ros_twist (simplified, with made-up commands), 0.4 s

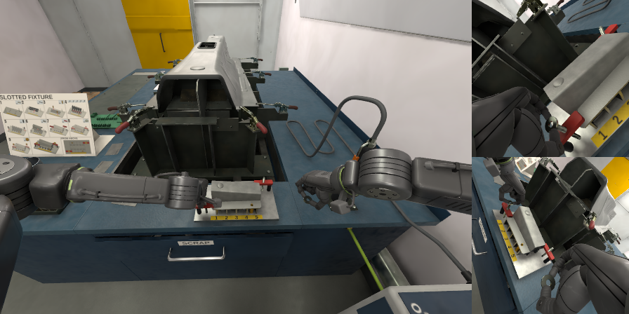R 424 -189 937, 0 -1 -100, 87 50 -1, 8, tips 15 24 91, 15 52 92, 6 37 54, -8 36 48, -18 35 44. L 497 107 840, 6 4 -100, -100 6 -5, 9, tips 15 -24 91, 15 -53 92, 5 -38 54, -9 -35 48, -18 -35 43. Base. Head 0 40. Camera 138 0 1328, 76 0 -65, 0 -100 0

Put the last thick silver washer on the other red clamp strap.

right_twist: {linear: {x: 0.000, y: 0.000, z: 0.000}, angular: {x: 0.00, y: 0.00, z: 0.00}}
right_gripper: {position: 0.000}
right_thumb: {thumb_x: 0.000, thumb_y: 0.000, thumb_z: 0.000}
right_index: {index_x: 0.000, index_y: 0.000, index_z: 0.000}
right_middle: {middle_x: 0.000, middle_y: 0.000, middle_z: 0.000}
right_ring: {ring_x: 0.000, ring_y: 0.000, ring_z: 0.000}
right_little: {little_x: 0.000, little_y: 0.000, little_z: 0.000}
left_twist: {linear: {x: 0.003, y: -0.002, z: -0.005}, angular: {x: 0.05, y: 0.01, z: 0.02}}
left_gripper: {position: 0.000}
left_thumb: {thumb_x: 0.000, thumb_y: 0.000, thumb_z: 0.000}
left_index: {index_x: 0.000, index_y: 0.000, index_z: 0.000}
left_middle: {middle_x: 0.000, middle_y: 0.000, middle_z: 0.000}
left_ring: {ring_x: 0.000, ring_y: 0.000, ring_z: 0.000}
left_little: {little_x: 0.000, little_y: 0.000, little_z: 0.000}
cmd_vel: {linear: {x: 0.000, y: 0.000}, angular: {z: 0.000}}
head: {pan: 0.00, tilt: 0.00}
